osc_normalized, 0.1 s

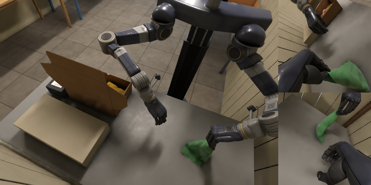R 469 -64 922, 0 1 -100, 31 95 1, 35, tips 15 22 124, 21 72 125, 4 72 125, -12 73 122, -27 75 109. L 517 206 979, 23 2 -97, -7 100 0, 0, tips 14 -43 124, 22 -50 126, 2 -47 125, -12 -47 122, -28 -49 109. Base. Camera 858 -24 1642, -55 -21 -81, -40 92 4

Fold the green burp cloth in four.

[0.000, 0.000, 0.000, 0.000, 0.000, 0.000, 0.24, 0.000, 0.000, 0.000, 0.000, 0.000, 0.000, 0.000, 0.000, 0.000, 0.000, 0.000, 0.000, 0.000, 0.000, 0.000, -0.060, 0.001, -0.049, 0.007, -0.031, 0.010, 1.00, 0.000, 0.000, 0.000, 0.000, 0.000, 0.000, 0.000, 0.000, 0.000, 0.000, 0.000, 0.000, 0.000, 0.000, 0.000, 0.000, 0.000, 0.000]
